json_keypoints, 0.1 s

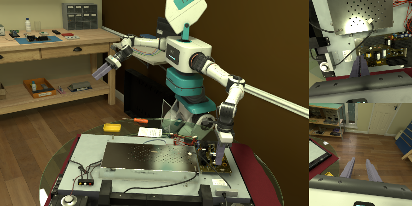R 638 -38 267, 81 12 -58, 14 -99 -1, 44. L 233 780 127, 0 0 -100, -34 -94 0, 4. Base. Camera 923 1664 888, -34 -84 -42, -94 35 6
{"right": {"points": [540.6, -52.2, 336.6, 633.0, -6.4, 267.6, 642.1, -69.3, 267.2]}, "left": {"points": [233.9, 779.3, 246.7, 229.4, 768.8, 126.6, 237.4, 790.9, 126.7]}, "base": [0.0, 0.0, 0.000]}

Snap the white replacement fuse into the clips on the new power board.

{"right": {"points": [540.5, -52.2, 336.6, 633.0, -6.4, 267.6, 642.1, -69.2, 267.3]}, "left": {"points": [233.7, 780.3, 231.7, 230.0, 771.4, 111.6, 236.8, 790.2, 111.7]}}
